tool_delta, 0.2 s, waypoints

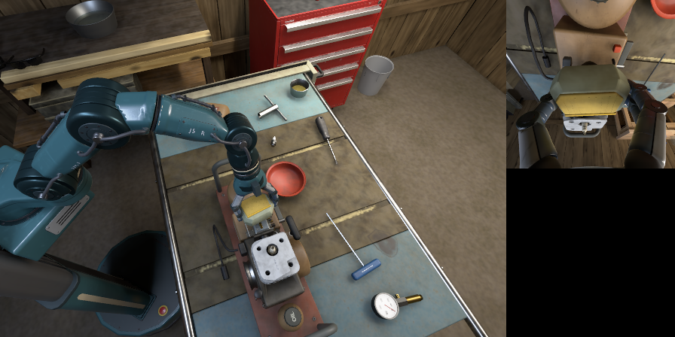R 6 612 252, 17 94 -30, 88 0 48, 78, tips 0 -46 122, 10 46 123, -10 46 123. Camera 797, 0 86 52, 100 0 0

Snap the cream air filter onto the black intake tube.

R499499499500500500485t500536495i500470497m500470497
